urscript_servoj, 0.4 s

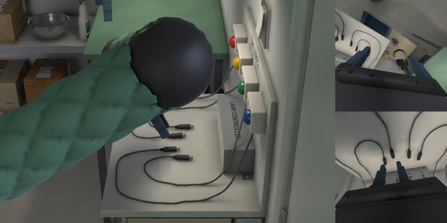R joints 124 15 -114 118 -91 73 -66, 645 87 73, 41 -10 -91, 25 97 0, 30. L joints -7 127 22 118 128 -83 36, 579 403 265, 0 0 -100, 0 100 0, 110. Torso joints 589. Camera 344 -971 789, 24 82 -52, 96 -29 -2
servoj([2.1578, 0.2663, -1.9900, 2.0650, -1.5940, 1.2659, -1.1453]) # right
rq_move(185) # right
servoj([-0.1288, 2.2154, 0.3884, 2.0654, 2.2289, -1.4438, 0.6240]) # left
rq_move(0) # left
set_torso([0.589])

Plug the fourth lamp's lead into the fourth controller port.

servoj([2.1313, 0.2476, -2.0034, 2.0426, -1.6176, 1.2563, -1.1404]) # right
rq_move(201) # right
servoj([-0.1299, 2.2154, 0.3884, 2.0644, 2.2287, -1.4436, 0.6233]) # left
